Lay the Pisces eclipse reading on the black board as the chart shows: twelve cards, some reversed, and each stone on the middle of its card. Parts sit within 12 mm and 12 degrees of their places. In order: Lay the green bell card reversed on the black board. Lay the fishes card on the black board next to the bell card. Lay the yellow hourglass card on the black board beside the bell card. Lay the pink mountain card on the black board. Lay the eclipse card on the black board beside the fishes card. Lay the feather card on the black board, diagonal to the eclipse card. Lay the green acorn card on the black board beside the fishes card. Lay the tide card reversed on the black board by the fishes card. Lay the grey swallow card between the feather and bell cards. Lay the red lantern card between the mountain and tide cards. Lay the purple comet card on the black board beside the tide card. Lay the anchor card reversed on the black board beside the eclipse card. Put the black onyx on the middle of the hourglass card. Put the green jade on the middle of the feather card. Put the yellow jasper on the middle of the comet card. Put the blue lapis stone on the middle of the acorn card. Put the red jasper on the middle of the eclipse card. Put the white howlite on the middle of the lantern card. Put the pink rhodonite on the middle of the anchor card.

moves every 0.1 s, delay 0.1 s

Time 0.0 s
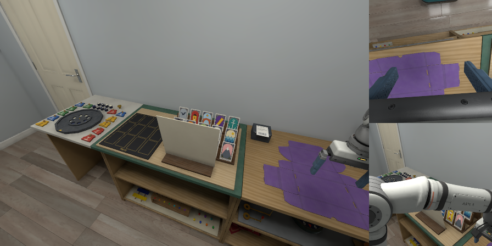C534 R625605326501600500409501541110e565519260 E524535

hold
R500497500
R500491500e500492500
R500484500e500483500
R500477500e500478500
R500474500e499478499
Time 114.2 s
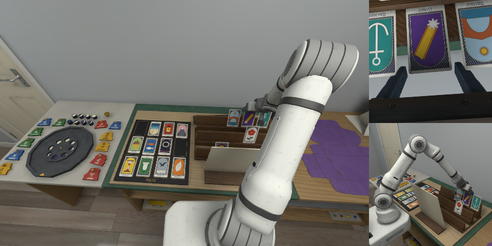C547 R601653416504579562400500507079e570537325 E500548

hold
R500500500
R500500500500500500490
hold
hold
hold
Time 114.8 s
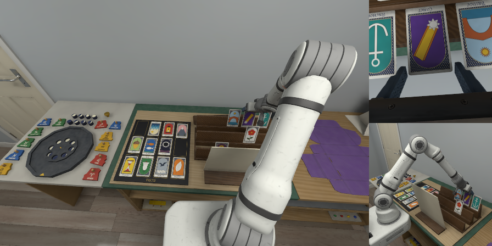C547 R601653416504578562400500507073e570537325 E500548

R500499500
R500496500
R500490500
R500479500
R499469500
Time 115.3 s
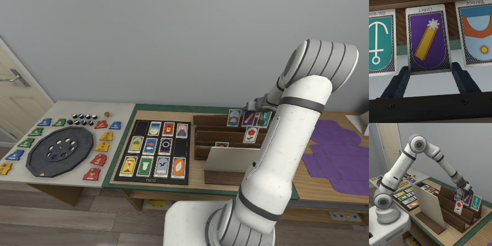C547 R601650416504578562400500507070e569535323 E500548

R492463499499500500500
R483463500498500500500
R468472500497500500500
R455484500495500500500
R444493501495500500500
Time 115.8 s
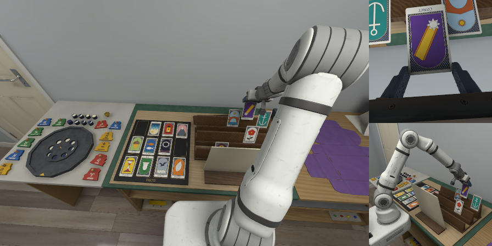C547 R591633416504580560400500507070e558527315 E500548

R439499501495500500500
R437501500494500501500
R437501500494500501500
R436501501494500501500
R436501501495500500500
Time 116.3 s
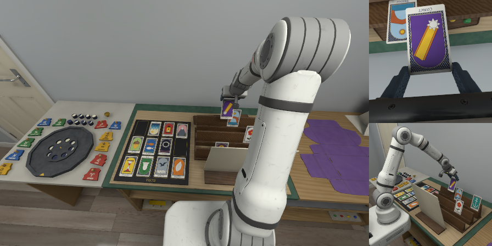C547 R557632417504586551400500507070e544525314 E500548

R437501501495500500500
R437500501494500501500
R437500501494500501500
R436500501495500501500
R436500501495500501500
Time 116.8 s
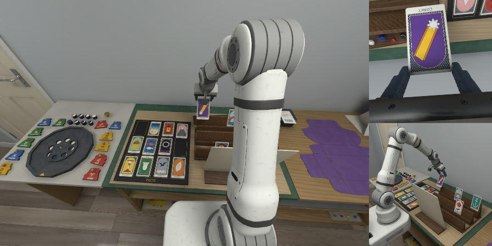C547 R522632418503591542400500507070e530527318 E500548

R436501500495500501500
R437502501495500501500
R438503501495500500500
R439509501495500500500
R441517501495499501500
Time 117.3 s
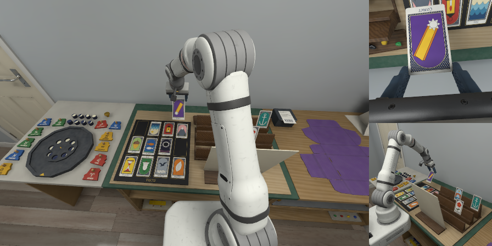C547 R488634418503594533400501507070e514535324 E500548

R445526501495499501500
R448532500496500501500
R448536500496500501500
R448537501496500501500
R449538501496500501500
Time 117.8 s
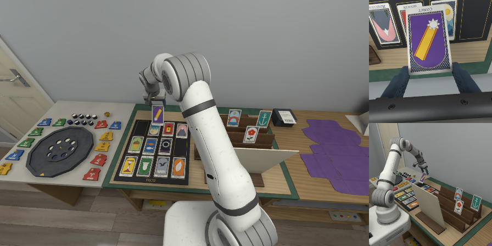C547 R458650419502597525400500507070e497552334 E500548

R450538500496500501500
R453535500496499500500
R459530500497499500500
R470522500498500501500
R481513500499500501500
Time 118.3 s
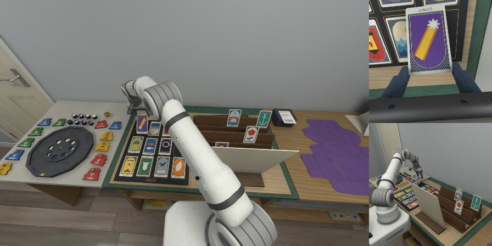C547 R434668419502598518400501506070e483576340 E500548

R492505500
R498502500
hold
hold
R500505503
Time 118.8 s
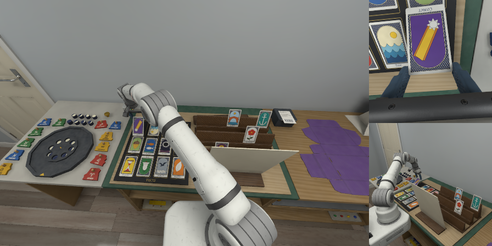C547 R430671419501598517400500506070e482579340 E500548

R500510507
R500514511
R500513513501501501500
R501513513503501501500
R501513513504500500500
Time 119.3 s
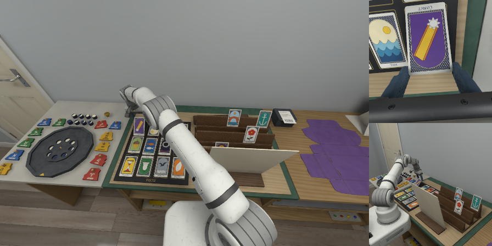C547 R430677425501598519400499507070e481587343 E500548

R501514512
R501515510503500500500
R501515509503500500500
R501515508503500500500
R500517507
